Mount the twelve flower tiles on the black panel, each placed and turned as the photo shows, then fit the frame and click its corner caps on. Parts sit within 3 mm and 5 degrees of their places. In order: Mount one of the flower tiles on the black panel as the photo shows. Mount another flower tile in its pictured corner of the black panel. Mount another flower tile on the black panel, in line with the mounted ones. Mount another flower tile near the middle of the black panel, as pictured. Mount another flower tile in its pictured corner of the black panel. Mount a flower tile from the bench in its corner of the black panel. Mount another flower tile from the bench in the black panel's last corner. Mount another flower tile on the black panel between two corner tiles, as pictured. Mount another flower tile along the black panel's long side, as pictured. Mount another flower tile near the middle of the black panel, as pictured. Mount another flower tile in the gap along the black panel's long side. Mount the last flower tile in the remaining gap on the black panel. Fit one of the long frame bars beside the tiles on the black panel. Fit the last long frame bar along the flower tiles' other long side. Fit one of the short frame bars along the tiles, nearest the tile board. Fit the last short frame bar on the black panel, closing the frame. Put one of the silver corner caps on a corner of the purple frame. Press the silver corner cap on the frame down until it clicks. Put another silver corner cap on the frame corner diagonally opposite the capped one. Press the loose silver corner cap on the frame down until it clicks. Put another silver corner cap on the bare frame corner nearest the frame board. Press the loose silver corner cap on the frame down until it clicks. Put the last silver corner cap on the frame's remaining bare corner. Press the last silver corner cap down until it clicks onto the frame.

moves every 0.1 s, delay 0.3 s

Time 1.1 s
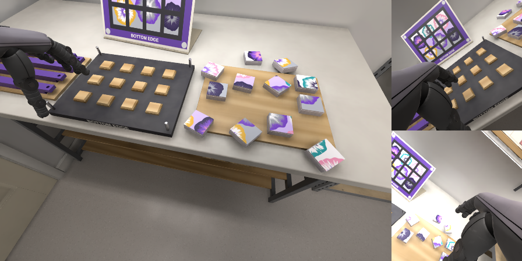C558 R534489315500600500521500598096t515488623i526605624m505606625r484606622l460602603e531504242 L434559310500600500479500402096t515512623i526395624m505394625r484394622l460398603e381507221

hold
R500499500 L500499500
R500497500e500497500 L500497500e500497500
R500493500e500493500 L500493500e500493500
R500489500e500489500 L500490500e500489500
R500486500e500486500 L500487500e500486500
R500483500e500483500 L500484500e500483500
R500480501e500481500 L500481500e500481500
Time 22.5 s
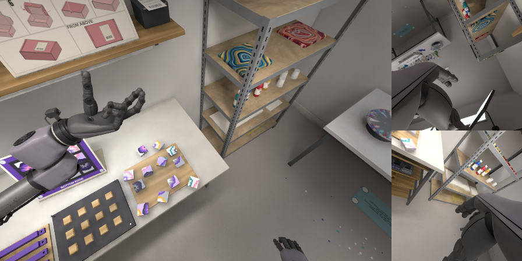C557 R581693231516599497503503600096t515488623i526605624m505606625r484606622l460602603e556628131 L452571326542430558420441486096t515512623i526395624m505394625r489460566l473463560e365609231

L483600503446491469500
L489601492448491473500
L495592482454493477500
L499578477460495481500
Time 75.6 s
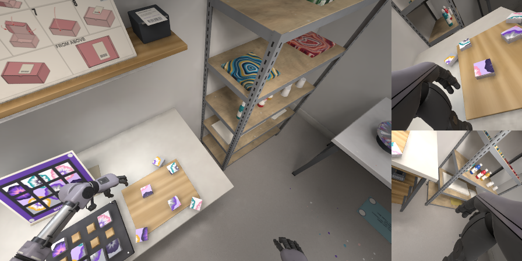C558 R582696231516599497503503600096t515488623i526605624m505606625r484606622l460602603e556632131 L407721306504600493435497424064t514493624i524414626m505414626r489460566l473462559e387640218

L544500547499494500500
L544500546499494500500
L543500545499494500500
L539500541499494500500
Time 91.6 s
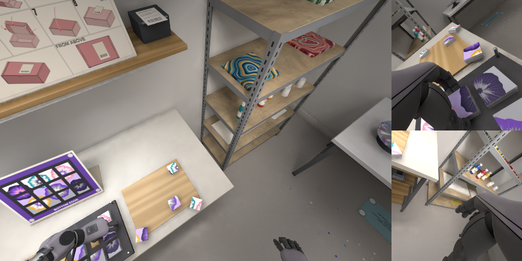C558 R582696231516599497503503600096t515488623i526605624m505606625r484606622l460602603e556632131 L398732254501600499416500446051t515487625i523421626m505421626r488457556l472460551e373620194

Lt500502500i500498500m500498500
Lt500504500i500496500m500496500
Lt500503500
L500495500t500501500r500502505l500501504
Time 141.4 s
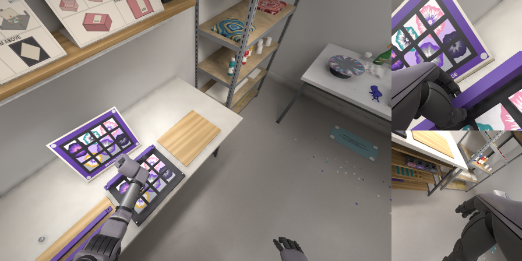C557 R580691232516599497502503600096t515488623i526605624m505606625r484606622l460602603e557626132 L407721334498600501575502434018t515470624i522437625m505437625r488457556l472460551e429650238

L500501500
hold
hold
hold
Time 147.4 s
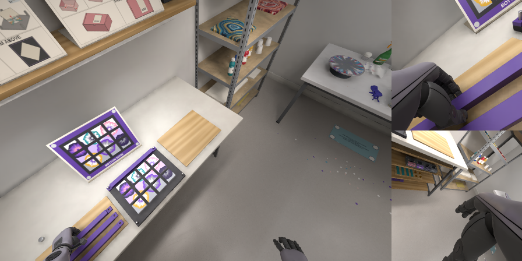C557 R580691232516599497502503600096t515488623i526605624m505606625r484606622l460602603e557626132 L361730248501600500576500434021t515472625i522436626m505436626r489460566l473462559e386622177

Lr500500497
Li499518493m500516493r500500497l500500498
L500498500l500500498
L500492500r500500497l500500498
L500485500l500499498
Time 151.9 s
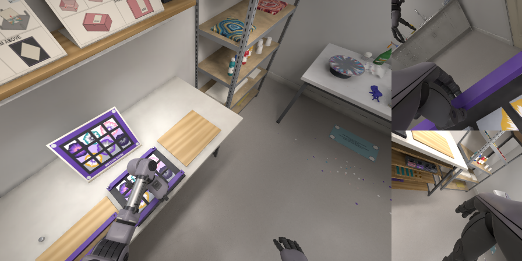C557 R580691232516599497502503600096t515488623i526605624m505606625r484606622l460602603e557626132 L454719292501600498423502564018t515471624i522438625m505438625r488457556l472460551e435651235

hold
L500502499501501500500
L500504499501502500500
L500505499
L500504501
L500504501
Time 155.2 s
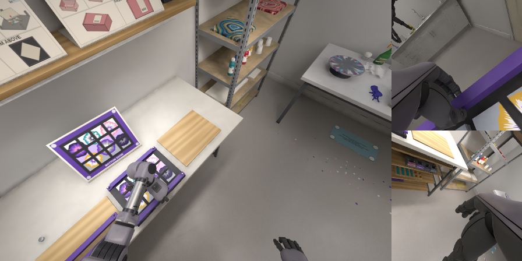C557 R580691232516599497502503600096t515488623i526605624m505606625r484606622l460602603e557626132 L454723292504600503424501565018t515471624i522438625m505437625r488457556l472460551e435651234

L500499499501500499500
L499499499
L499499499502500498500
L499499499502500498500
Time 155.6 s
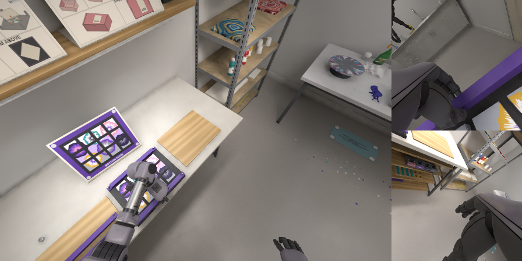C557 R580691232516599497502503600096t515488623i526605624m505606625r484606622l460602603e557626132 L454723292504600504424500565018t515471624i522438625m505437625r488457556l472460551e435651233

hold
L499499499501500499500
hold
hold
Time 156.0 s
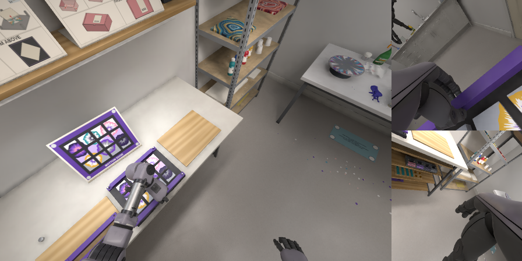C557 R580691232516599497502503600096t515488623i526605624m505606625r484606622l460602603e557626132 L454722292506600506424501565018t515471624i522438625m505437625r488457556l472460551e433651232

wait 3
L500500499
L500500499500499499500
L500499499500500499500
L499499499
hold
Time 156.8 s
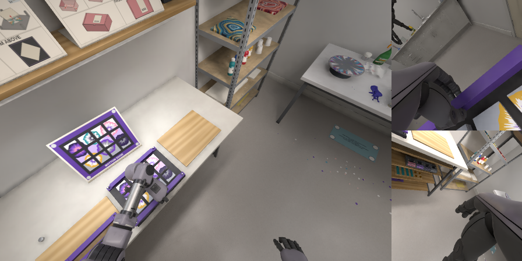C557 R580691232516599497502503600096t515488623i526605624m505606625r484606622l460602603e557626132 L454722292506600507424501565018t514471624i522438625m505437625r488457556l472460551e433651232

hold
L499500499501500499500
hold
L499500499502500498500
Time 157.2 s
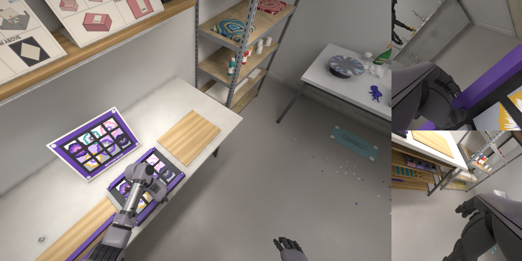C557 R580691232516599497502503600096t515488623i526605624m505606625r484606622l460602603e557626132 L454722292507600506424501565018t514471624i522438625m505437625r488457556l472460551e433651232

hold
L499500499501500498500
L499500500501500499500
hold
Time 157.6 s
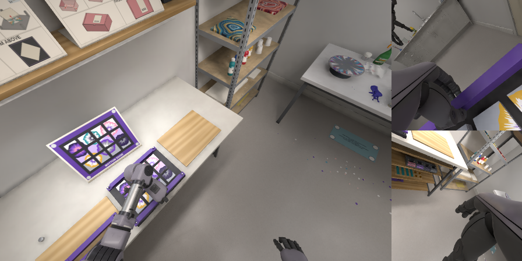C557 R580691232516599497502503600096t515488623i526605624m505606625r484606622l460602603e557626132 L454722292509599509424501565018t514471624i522438625m505437625r488457556l472460551e432652231

hold
hold
L500499499500499499500
hold
L501500499
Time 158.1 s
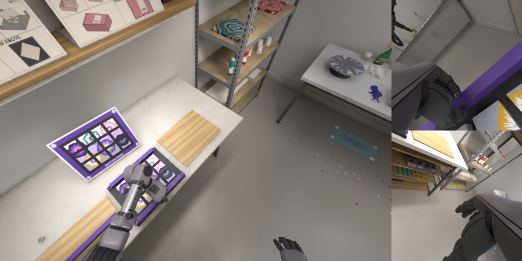C557 R580691232516599497502503600096t515488623i526605624m505606625r484606622l460602603e557626132 L454722292510599509424501565018t514471624i522438625m505437625r488457556l472460551e431651231

L501500499
hold
L500499499
hold
hold
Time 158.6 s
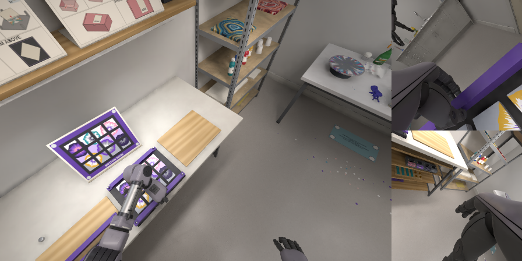C557 R580691232516599497502503600096t515488623i526605624m505606625r484606622l460602603e557626132 L454722292510599509423502564018t514471624i522438625m505437625r488457556l472460551e431652230

L500500499501500500500
L500499499502500499500
L500499499502500498500
hold
L499499499501499499500
L499499499501499499500
L500499499501500499500
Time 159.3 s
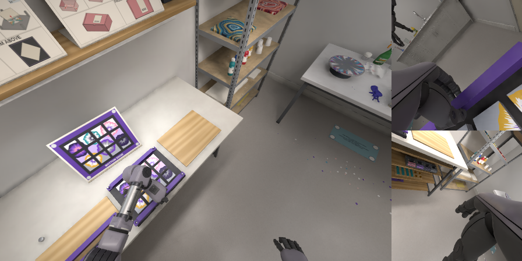C557 R580691232516599497502503600096t515488623i526605624m505606625r484606622l460602603e557626132 L454722292511599511424502564018t514471624i522438625m505437625r488457556l472460551e430652229

hold
hold
hold
hold
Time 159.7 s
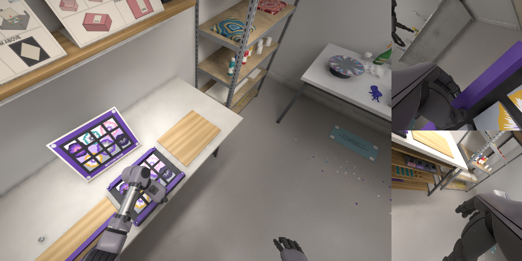C557 R580691232516599497502503600096t515488623i526605624m505606625r484606622l460602603e557626132 L454722292512598512423502564018t514471624i522438625m505437625r488457556l472460551e430652229

hold
L500500499
hold
L499500500
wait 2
L500499499
L500499499501500499500
L499500499502499498500
L498500499502499498500
L499500499502500498500
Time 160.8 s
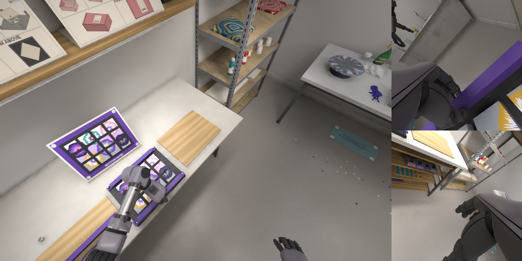C557 R580691232516599497502503600096t515488623i526605624m505606625r484606622l460602603e557626132 L454722292513598513423502564018t514471624i522438625m505437625r488457556l472460551e429652228

hold
hold
hold
hold
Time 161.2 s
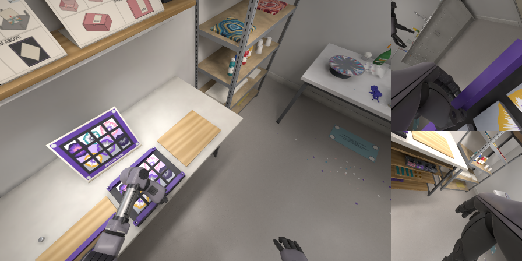C557 R580691232516599497502503600096t515488623i526605624m505606625r484606622l460602603e557626132 L454722292515598515423502564018t514471624i522438625m505437625r488457556l472460551e428652227

hold
hold
L500500499500499499500
hold
L499500499500500500500
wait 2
L499499499501500499500
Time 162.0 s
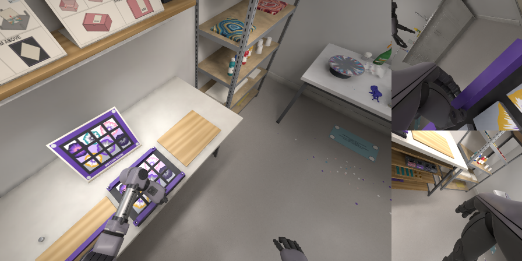C557 R580691232516599497502503600096t515488623i526605624m505606625r484606622l460602603e557626132 L454722292516598515423503563018t514471624i522438625m505437625r488457556l472460551e428652227

hold
L499500499502500498500
hold
L499500499501500498500
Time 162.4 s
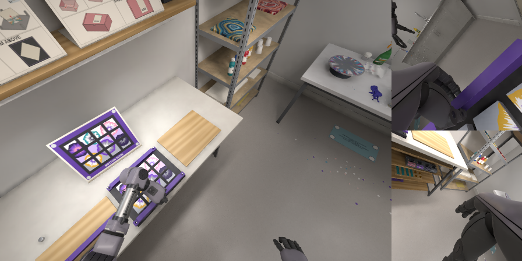C557 R580691232516599497502503600096t515488623i526605624m505606625r484606622l460602603e557626132 L454722292516597516423502564018t514471624i522438625m505437626r488457556l472460551e427652227

L499499499501500499500
L499500500501500499500
L500500500
hold
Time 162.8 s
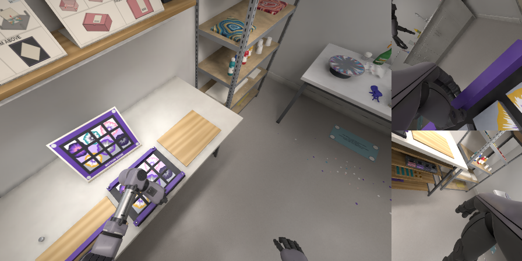C557 R580691232516599497502503600096t515488623i526605624m505606625r484606622l460602603e557626132 L454722292518597517423503564018t514471624i522438625m505437625r488457556l472460551e426651226

hold
hold
hold
hold
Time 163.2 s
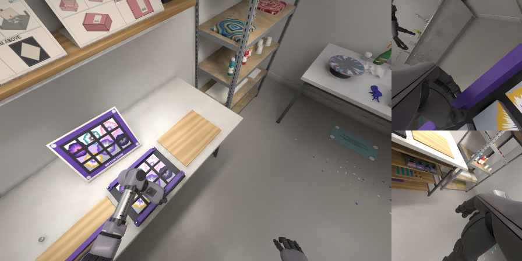C557 R580691232516599497502503600096t515488623i526605624m505606625r484606622l460602603e557626132 L453722292519597518423503564018t514471624i522438625m505437625r488457556l472460551e426651226

L500500501500499500500
hold
hold
L501499500
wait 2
L500500500500500501500
L501500501498500502500
L501500501497500503500
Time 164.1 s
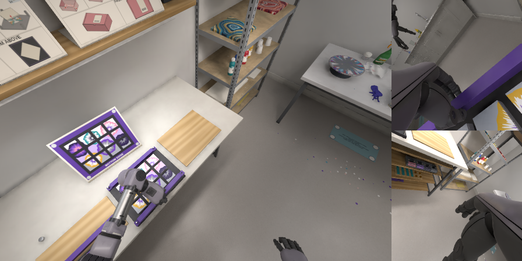C557 R580691232516599497502503600096t515488623i526605624m505606625r484606622l460602603e557626132 L453722292518597518423503563018t514471624i522438625m505437625r488457556l472460551e426651226

L502500501497500503500
L502500500497499503500
L501499501498499502500
L501499501498500501500
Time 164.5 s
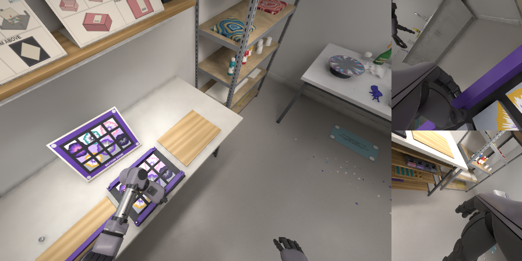C557 R580691232516599497502503600096t515488623i526605624m505606625r484606622l460602603e557626132 L454722292515598514423502564018t514471624i522438625m505437625r488457556l472460551e428652227

L501499501499500501500
hold
Lt504470489m500514494
hold
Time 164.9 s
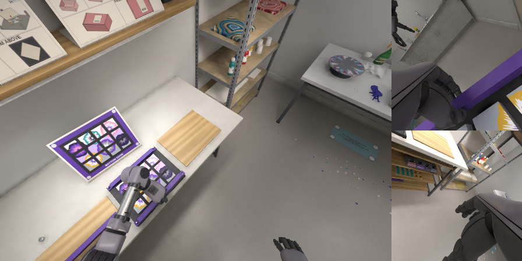C557 R580691232516599497502503600096t515488623i526605624m505606625r484606622l460602603e557626132 L454722292513599512423502563018t514471624i522438625m505437625r488457556l472460551e429652229

hold
L500500501
hold
L500500501500499500500t504471489i499515495
hold
L501499500500500500500
hold
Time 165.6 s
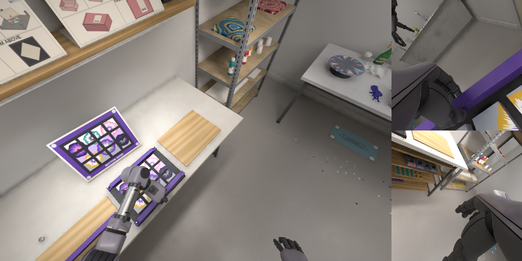C557 R580691232516599497502503600096t515488623i526605624m505606625r484606622l460602603e557626132 L454722292512599512422502563018t514471624i522438625m505438625r488457556l472460551e429652229

Lt504472490i499514495m500513495
L501500501
L501500502498499502500t504473490
L501500502496499503500
L502499502496500503500t504474490
L502499501497500503500m500512494
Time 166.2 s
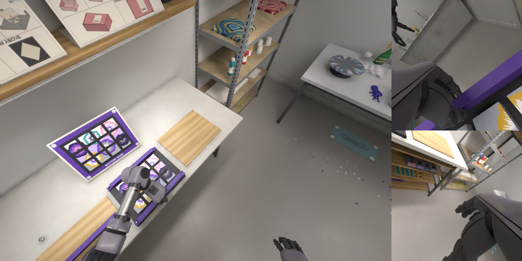C557 R580691232516599497502503600096t515488623i526605624m505606625r484606622l460602603e557626132 L454722292512599512422502563018t514471624i522438625m505437625r488457556l472460551e430652229

L502499501497500502500
hold
Lt504472490m500513495
L502500501t504471489i499515495
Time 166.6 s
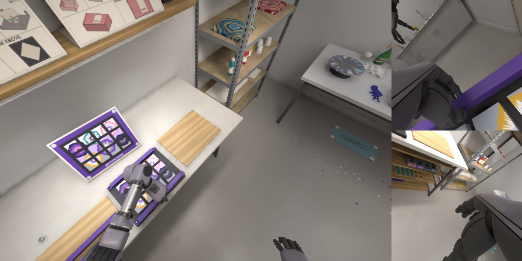C557 R580691232516599497502503600096t515488623i526605624m505606625r484606622l460602603e557626132 L454722292508599507422502563018t514471624i522438625m505438625r488457556l472460551e432651232

hold
hold
hold
L501500501500499501500
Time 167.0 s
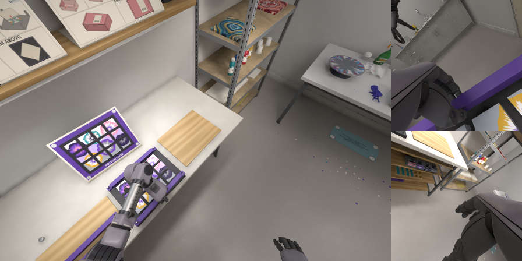C557 R580691232516599497502503600096t515488623i526605624m505606625r484606622l460602603e557626132 L454723292507600505422502563018t514471624i522438626m505438625r488457556l472460551e432651232

L501501501499499501500t504473490i499514495
L501502501499500501500
L501502502498500501500
L501503502498500502500
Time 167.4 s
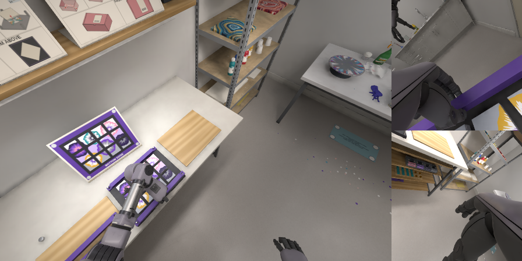C557 R580691232516599497502503600096t515488623i526605624m505606625r484606622l460602603e557626132 L454723292507600505422502562018t514471624i522438626m505438625r488457556l472460551e433651232

L501503502498500502500
L501503501498500502500
L501502501
L501502501499500501500
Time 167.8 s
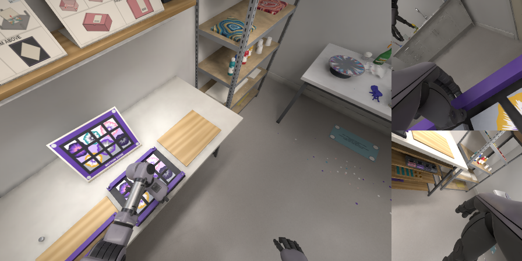C557 R580691232516599497502503600096t515488623i526605624m505606625r484606622l460602603e557626132 L454724292504600502422502562018t514471624i522438626m505438625r488457556l472460551e434651234

L501502501499500501500
hold
hold
hold
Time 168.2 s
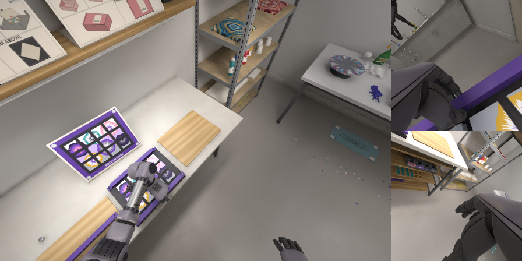C557 R580691232516599497502503600096t515488623i526605624m505606625r484606622l460602603e557626132 L454725292503600500422502563018t514471624i522438626m505438625r488457556l472460551e435651236

hold
L501501500
L501502500
L500502500
L500502501
L500502501
L500502500
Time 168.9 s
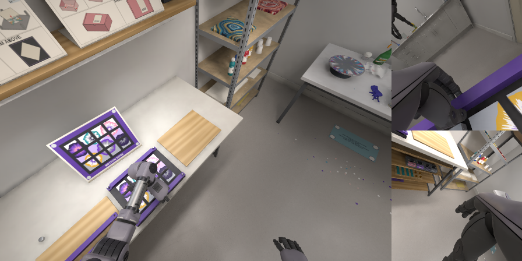C557 R580691232516599497502503600096t515488623i526605624m505606625r484606622l460602603e557626132 L454726292503600500422502563018t514471624i522438626m505438625r488457556l472460551e435651236

L500502500500499500500
L501503500t502486497i499507498m500506498
Lt501500500i500500501m500501500
L501501500499500500500t500501500i500499500m500499500
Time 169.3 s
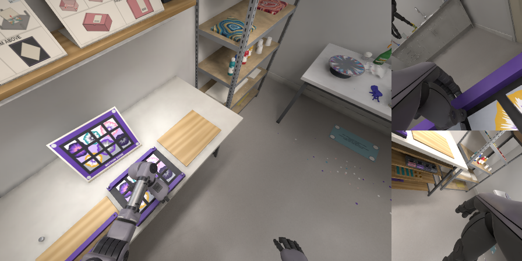C557 R580691232516599497502503600096t515488623i526605624m505606625r484606622l460602603e557626132 L454727292503600500422502563018t514471624i522438626m505438625r488457556l472460551e435651236

hold
Lt500500499i500499499m500499499
Li500498500m500499500
Lt500503500i500495500m500495500
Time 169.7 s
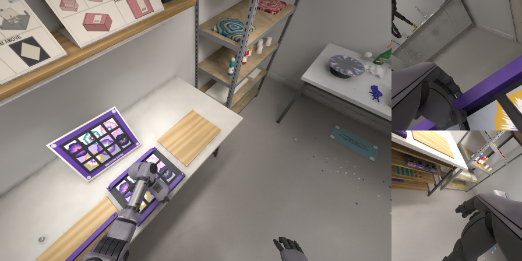C557 R580691232516599497502503600096t515488623i526605624m505606625r484606622l460602603e557626132 L454727292503600500422503562022t514474625i522437626m505437625r488457556l472460551e436650237

Lt500504500i500496500m500496500
Lt500503500
L500496499t500499500i500498500r500502504l500502504
L500490499
